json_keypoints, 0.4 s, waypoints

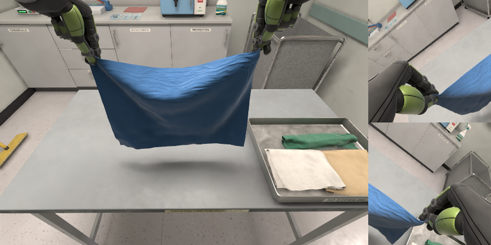R 465 -154 1202, 1 2 -100, 100 0 1, 0, tips 15 56 119, 24 47 125, 5 38 120, -10 43 56, -22 42 51. L 462 191 1184, -1 -5 -100, -100 2 0, 0, tips 17 -43 124, 22 -51 126, 6 -45 124, -10 -43 56, -22 -42 51. Base. Head 0 44. Camera 104 0 1343, 72 0 -70, 0 -100 0
{"right": {"points": [464.2, -156.4, 1321.9, 455.1, -154.1, 1201.8, 475.1, -154.0, 1202.0], "thumb": [15.2, 55.6, 119.2], "index": [23.9, 47.4, 124.6], "middle": [5.0, 38.0, 119.9], "ring": [-10.1, 43.5, 55.6], "little": [-22.0, 42.0, 50.6]}, "left": {"points": [463.0, 196.3, 1303.7, 452.3, 190.7, 1183.9, 472.3, 190.3, 1183.8], "thumb": [16.9, -43.1, 124.3], "index": [22.4, -51.1, 125.9], "middle": [6.4, -44.7, 124.4], "ring": [-10.3, -43.3, 55.9], "little": [-22.1, -41.8, 50.9]}, "base": [0.0, 0.0, 0.000], "head": [0.000, 0.769]}

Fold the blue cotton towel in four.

{"right": {"points": [462.2, -159.3, 1312.9, 452.9, -157.1, 1192.9, 472.9, -157.0, 1193.0], "thumb": [18.0, 68.7, 111.6], "index": [19.9, 36.7, 119.3], "middle": [4.3, 34.0, 117.5], "ring": [-10.2, 43.7, 55.5], "little": [-21.6, 42.0, 50.6]}, "left": {"points": [462.4, 196.8, 1308.8, 452.9, 196.9, 1188.7, 472.9, 197.0, 1188.8], "thumb": [18.4, -71.6, 109.9], "index": [19.4, -35.1, 118.7], "middle": [3.8, -32.8, 116.4], "ring": [-10.8, -43.7, 55.3], "little": [-21.4, -41.0, 51.2]}, "base": [0.4, 0.6, 0.000]}
